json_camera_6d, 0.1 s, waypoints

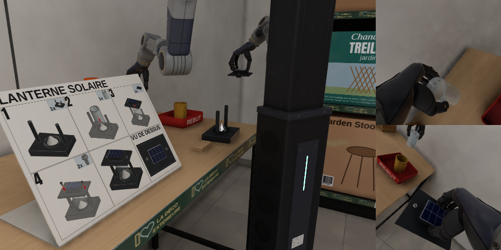R 255 -268 1457, 0 97 26, -95 -9 31, 44, tips 15 15 124, 22 74 125, 4 74 125, -13 75 121, -28 70 110. L -210 -157 1337, -1 96 27, 63 22 -74, 51, tips 15 -13 124, 21 -79 125, 4 -79 125, -12 -72 122, -28 -74 109. Base. Camera 352, 0 -96 -26
{"right": {"position": [0.255, -0.268, 1.457], "rotation": [-0.317, 0.246, -0.916, -0.948, -0.086, 0.305], "gripper": 0.044, "thumb": [0.015, 0.015, 0.124], "index": [0.022, 0.074, 0.125], "middle": [0.004, 0.074, 0.125], "ring": [-0.013, 0.075, 0.121], "little": [-0.028, 0.070, 0.110]}, "left": {"position": [-0.210, -0.157, 1.337], "rotation": [0.773, -0.166, 0.613, 0.635, 0.216, -0.742], "gripper": 0.051, "thumb": [0.015, -0.013, 0.124], "index": [0.021, -0.079, 0.125], "middle": [0.004, -0.079, 0.125], "ring": [-0.012, -0.072, 0.122], "little": [-0.028, -0.074, 0.109]}, "base": [0.000, 0.000, 0.000]}

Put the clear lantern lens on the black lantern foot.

{"right": {"position": [0.256, -0.269, 1.457], "rotation": [-0.329, 0.247, -0.911, -0.944, -0.090, 0.316], "gripper": 0.029, "thumb": [0.017, 0.048, 0.115], "index": [0.021, 0.055, 0.120], "middle": [0.004, 0.063, 0.122], "ring": [-0.013, 0.070, 0.120], "little": [-0.028, 0.070, 0.110]}, "left": {"position": [-0.200, -0.164, 1.318], "rotation": [0.780, -0.157, 0.606, 0.626, 0.211, -0.751], "gripper": 0.037, "thumb": [0.016, -0.033, 0.121], "index": [0.020, -0.066, 0.123], "middle": [0.005, -0.070, 0.123], "ring": [-0.012, -0.073, 0.122], "little": [-0.028, -0.074, 0.109]}, "base": [0.001, 0.000, 0.000]}
